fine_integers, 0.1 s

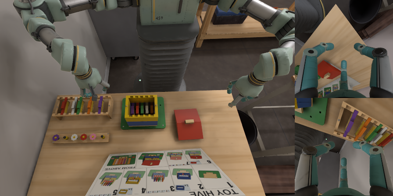R 439 -344 161, -17 -8 -98, -13 -99 10, 54, tips 0 -35 147, 30 17 146, -30 18 146. L 488 288 104, 0 0 -100, 21 98 0, 59, tips 0 38 146, 33 -19 147, -33 -19 147. Base. Camera 781 -106 705, -46 -1 -89, 3 100 -3
43869,-34415,16114,30306,-2089,-2577,5401,0,-3522,14658,3002,1725,14640,-3049,1754,14643,48752,28776,10415,3308,31225,-59,5948,0,3784,14620,3251,-1895,14672,-3276,-1876,14652,0,0,0

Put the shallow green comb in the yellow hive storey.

44552,-36806,15233,29863,1312,-2693,5428,0,-3560,14646,2960,1718,14628,-3004,1701,14631,48746,28800,10412,3308,31225,-60,6005,0,3810,14626,3299,-1920,14649,-3277,-1895,14629,13,-23,-1
